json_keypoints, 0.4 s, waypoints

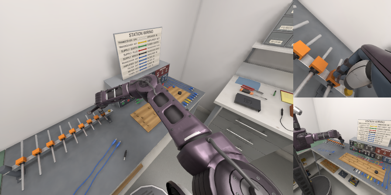R 626 26 951, 1 1 -100, 96 29 1, 0, tips 11 35 104, 19 40 105, 4 41 105, -9 34 49, -18 34 44. Base. Head -28 42. Camera 118 -42 1455, 66 -35 -67, -47 -88 0
{"arm": {"points": [624.6, 25.7, 1071.5, 616.2, 23.6, 951.4, 635.3, 29.4, 951.6], "thumb": [11.5, 35.2, 103.6], "index": [19.2, 40.5, 105.0], "middle": [4.4, 40.8, 104.7], "ring": [-8.5, 34.3, 48.8], "little": [-18.1, 34.0, 44.2]}, "base": [0.0, 0.0, 0.000], "head": [-0.490, 0.734]}

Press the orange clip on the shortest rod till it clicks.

{"arm": {"points": [627.6, 4.8, 1097.4, 618.5, 1.7, 977.4, 637.7, 7.3, 977.5], "thumb": [13.4, 43.3, 101.6], "index": [18.4, 37.5, 104.0], "middle": [4.4, 37.5, 103.2], "ring": [-8.0, 34.9, 47.2], "little": [-18.2, 35.4, 42.7]}, "base": [0.2, -0.2, 0.000], "head": [-0.487, 0.734]}
